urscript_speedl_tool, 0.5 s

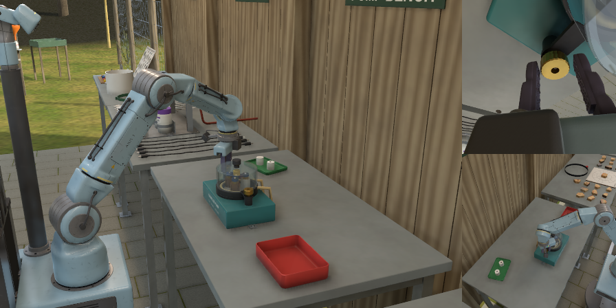R -18 558 1536, 0 100 0, -36 0 -93, 36. Base. Camera 671, 0 32 95, 100 1 0

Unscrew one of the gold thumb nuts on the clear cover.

speedl(in_tool([0.030, 0.017, -0.001, 0.00, -0.01, 2.11]), a=5)
rq_move(129)
set_base([0.000, 0.000, 0.000])
